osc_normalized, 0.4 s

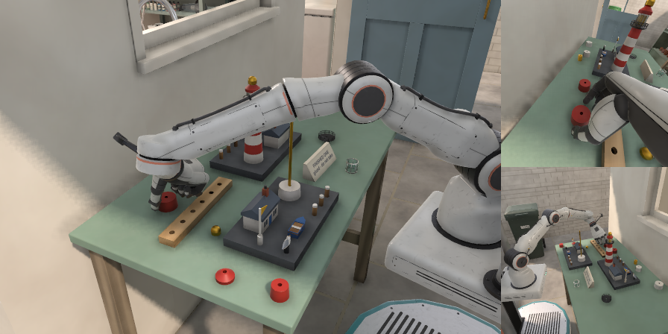R 702 398 36, 41 7 -91, 17 -98 0, 43, tips 22 22 177, 21 111 178, 9 62 106, -14 57 94, -30 55 85. Base. Camera -68 939 666, 57 -64 -51, -76 -65 -2

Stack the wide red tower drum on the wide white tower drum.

[-0.001, -0.001, -0.052, 0.000, 0.000, 0.000, 0.38, 0.000, 0.000, 0.000, 0.000, 0.000, 0.000, 0.000, 0.000, 0.000, 0.000, 0.000, 0.000, 0.000, 0.000, 0.000, 0.000, 0.000, 0.000]
